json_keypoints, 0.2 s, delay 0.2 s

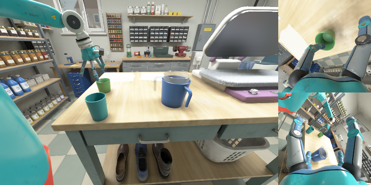R 394 -53 1239, -35 93 -7, 93 36 10, 126, tips 0 -73 123, 72 0 123, 0 72 123, -72 0 123. L 365 544 1028, 30 4 -95, -54 -81 -21, 126, tips 0 92 111, 7 0 123, 0 -76 122, -93 0 112. Camera 144 61 1158, 66 59 -46, 67 -74 0
{"right": {"points": [436.5, -165.1, 1247.8, 326.4, -79.4, 1232.0, 461.9, -26.9, 1247.0], "thumb": [0.0, -72.5, 123.2], "index": [72.4, 0.0, 123.3], "middle": [0.0, 72.4, 123.3], "ring": [-72.4, 0.0, 123.3]}, "left": {"points": [329.0, 539.3, 1141.8, 325.8, 484.4, 1012.6, 405.1, 603.3, 1042.7], "thumb": [0.0, 91.8, 111.3], "index": [6.9, 0.0, 123.3], "middle": [0.0, -75.5, 121.8], "ring": [-92.7, 0.0, 111.5]}}

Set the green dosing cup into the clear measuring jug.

{"right": {"points": [436.7, -165.2, 1247.6, 326.6, -79.5, 1231.8, 462.1, -27.1, 1246.8]}, "left": {"points": [321.7, 554.6, 1116.8, 318.3, 500.5, 987.2, 397.4, 619.5, 1017.8], "thumb": [0.0, 91.7, 111.8], "index": [6.6, 0.0, 123.8], "middle": [0.0, -75.4, 122.4], "ring": [-92.6, 0.0, 111.6]}}
